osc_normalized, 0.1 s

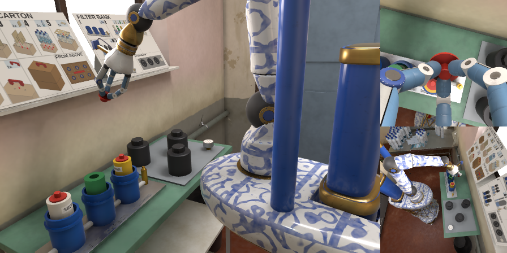R 498 210 372, 50 23 -83, 2 -97 -26, 10, tips 0 -12 146, 12 8 146, -11 6 146. Base. Camera -276 679 541, 64 -70 -32, -75 -66 -5

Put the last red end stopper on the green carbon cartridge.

[-0.087, 0.147, -0.010, 0.015, 0.011, 0.054, 1.00, 0.000, 0.000, 0.000, 0.000, 0.000, 0.000, 0.000, 0.000, 0.000, 0.000, 0.000, 0.000]
